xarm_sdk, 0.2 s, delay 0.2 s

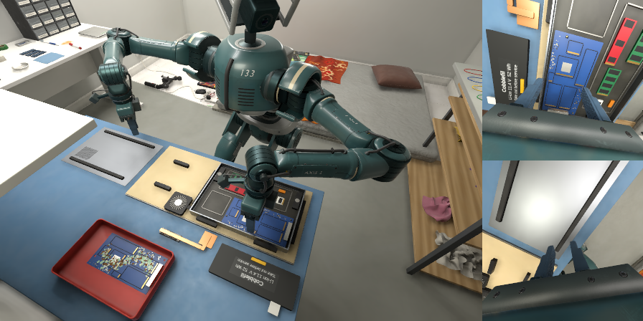R 401 -238 91, 1 0 -100, -51 -86 -1, 30. L 402 311 68, 0 1 -100, -97 -26 0, 74. Base. Camera 688 481 637, -54 -42 -73, -62 78 0
right.set_servo_cartesian([401.0, -237.5, 90.8, -179.6, -0.4, -30.8])
right.set_gripper_position(232)
left.set_servo_cartesian([401.9, 311.1, 68.0, -180.0, 0.4, -74.9])
left.set_gripper_position(573)
base.move(0.0, 0.0, 0.0)

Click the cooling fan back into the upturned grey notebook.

right.set_servo_cartesian([401.0, -237.5, 91.3, -179.6, -0.4, -30.8])
left.set_servo_cartesian([437.7, 216.3, 68.0, -179.9, 0.1, -74.9])
base.move(-0.1, 0.0, 0.0)
